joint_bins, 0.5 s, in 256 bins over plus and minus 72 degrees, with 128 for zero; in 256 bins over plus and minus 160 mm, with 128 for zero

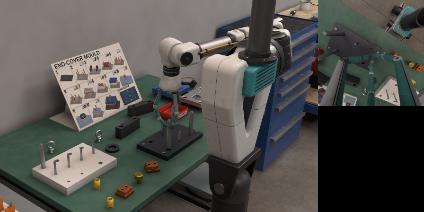R joints 77 70 -92 135 76 -83 -25, 414 -282 976, 0 0 -100, 0 100 0, 10, tips 0 -9 199, 12 7 199, -10 7 199. Torso joints 471. Base. Camera -440 925 1735, 54 -73 -42, -79 -61 3

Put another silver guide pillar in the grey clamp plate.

126 128 127 127 125 130 128 9 128 128 128 128 128 128 128 128 128 128 128 128 128
